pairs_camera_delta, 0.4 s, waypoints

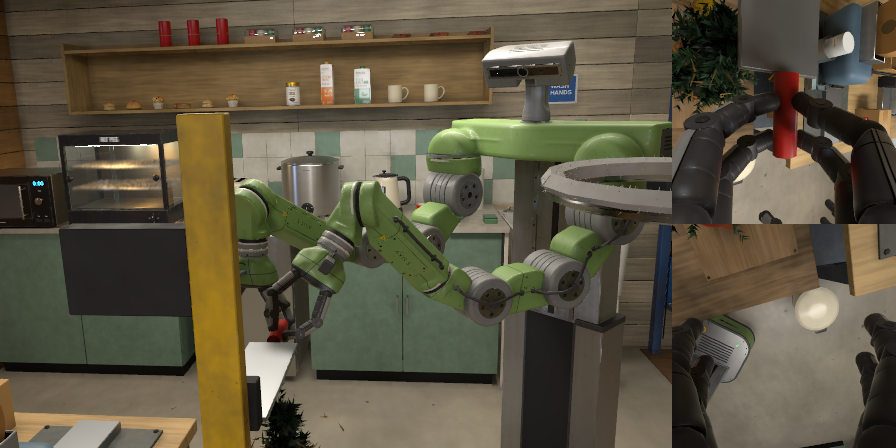R -163 209 1191, 0 99 14, -94 -5 35, 126, tips 18 -74 147, 18 74 147, -18 74 147, -18 -74 147. L -90 173 986, -54 82 -16, -83 -55 -3, 8, tips 19 13 145, 18 -11 145, -18 -13 146, -18 15 146. Camera 1555, -3 -98 -21

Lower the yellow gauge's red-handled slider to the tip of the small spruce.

R: position x=+0 y=+0 z=+0 rotation rx=+0.0 ry=+0.0 rz=+0.1 | L: position x=+1 y=+3 z=+3 rotation rx=+0.7 ry=+0.4 rz=-0.4 grip=+2 thumb thumb_x=+0 thumb_y=+2 thumb_z=+0 index index_x=+0 index_y=-2 index_z=+0 middle middle_x=+0 middle_y=-2 middle_z=+0 ring ring_x=+0 ring_y=+2 ring_z=+0
